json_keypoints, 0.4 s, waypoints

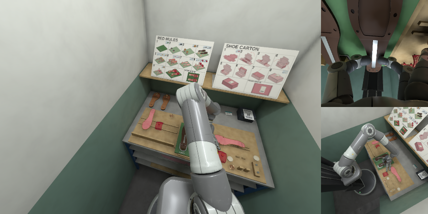R 492 -72 850, -45 9 -89, -14 -99 -3, 15, tips 0 -20 157, 30 124 158, 0 18 160, -30 124 158. Base. Camera 19 169 1710, 67 10 -73, 15 -99 0
{"arm": {"points": [545.2, -83.7, 956.6, 494.1, -55.4, 850.4, 489.1, -89.6, 849.3], "thumb": [0.0, -20.3, 157.5], "index": [30.3, 124.0, 157.6], "middle": [0.0, 17.6, 159.7], "ring": [-30.3, 123.7, 157.9]}, "base": [0.0, 0.0, 0.000]}

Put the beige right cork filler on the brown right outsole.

{"arm": {"points": [545.3, -83.7, 969.1, 494.2, -55.2, 862.9, 489.1, -89.6, 861.8], "thumb": [0.0, -20.1, 157.6], "index": [30.3, 123.9, 157.5], "middle": [0.0, 17.3, 159.8], "ring": [-30.3, 124.6, 157.0]}, "base": [0.0, 0.0, -0.001]}
